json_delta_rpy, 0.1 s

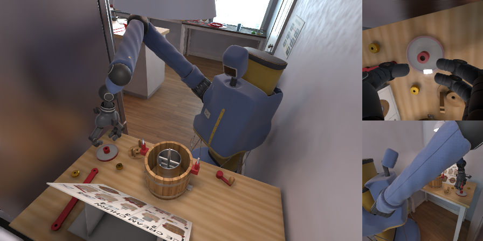R 781 -76 86, 22 4 -97, -88 -42 -22, 46, tips 0 -35 159, 15 33 160, -15 33 160. Base. Camera 810 577 738, -44 -62 -65, -85 52 8

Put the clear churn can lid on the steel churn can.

{"arm": {"position": {"x": 1.9, "y": -0.7, "z": -5.0}, "rotation": {"roll": -0.6, "pitch": 2.4, "yaw": 0.0}}, "base": {"forward": 0.1, "left": 0.1, "turn_left": 0.0}}
